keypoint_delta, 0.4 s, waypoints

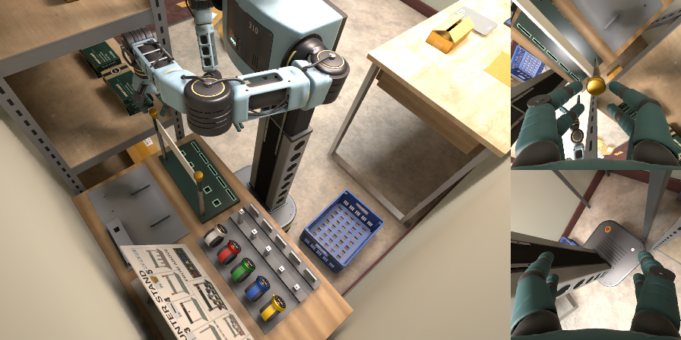R -25 1118 896, 30 79 -53, -88 45 17, 112, tips 19 -66 131, 19 66 131, -19 66 131, -19 -66 131. L -234 751 672, 0 100 0, -99 0 14, 35, tips 19 25 131, 19 -26 131, -19 -25 131, -19 25 131. Base. Camera 1880, 8 85 52, 100 -9 0

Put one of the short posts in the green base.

R500500500500500500500500500t500500500i500500500m500500500r500500500 L507472486502499494492501504t500496500i500504500m500504500r500496500
